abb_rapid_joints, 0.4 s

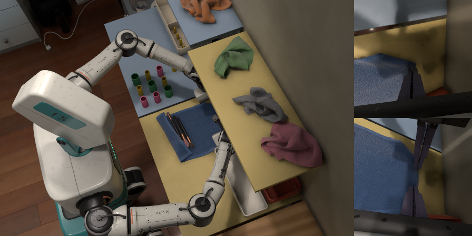R joints 79 15 -97 66 91 -40 -46, 619 52 29, 30 52 -80, 94 -2 33, 3. L joints 89 33 -109 75 -85 46 -53, 627 144 28, 31 -28 -91, 94 -2 33, 3. Torso joints 303. Base. Camera 267 -600 1515, 9 46 -88, 93 -35 -9
T_ROB_R: MoveAbsJ [79.0,14.8,-97.1,65.9,91.4,-40.4,-45.7], vmax, fine, tool0;
T_ROB_R: g_MoveTo 2.9;
T_ROB_L: MoveAbsJ [89.3,32.5,-108.9,74.9,-84.9,46.5,-52.6], vmax, fine, tool0;
T_ROB_L: g_MoveTo 3.1;
Set_torso [302.9];
Set_base [0.0,0.0,0.0];

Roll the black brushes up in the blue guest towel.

T_ROB_R: MoveAbsJ [78.2,13.1,-96.5,62.4,90.4,-38.7,-48.0], vmax, fine, tool0;
T_ROB_R: g_MoveTo 0.0;
T_ROB_L: MoveAbsJ [88.7,32.1,-109.0,73.4,-87.0,43.9,-52.9], vmax, fine, tool0;
T_ROB_L: g_MoveTo 0.0;
Set_base [0.2,0.0,0.0];
